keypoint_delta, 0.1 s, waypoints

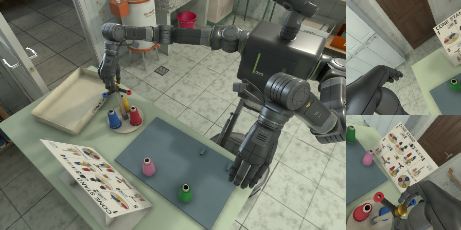R -260 693 727, 1 100 1, -28 1 -96, 29, tips 14 25 124, 24 69 126, 6 68 125, -9 40 65, -21 39 59. L 182 561 282, 0 100 0, 56 0 83, 96, tips 15 12 123, 21 -106 124, 4 -106 125, -13 -107 122, -28 -104 102. Camera 941, -1 78 63, 100 1 0

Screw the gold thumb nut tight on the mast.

R499501501466500502530500496t500500500i500500500m500500500r500500501l500500500 L500500500500500500499500501
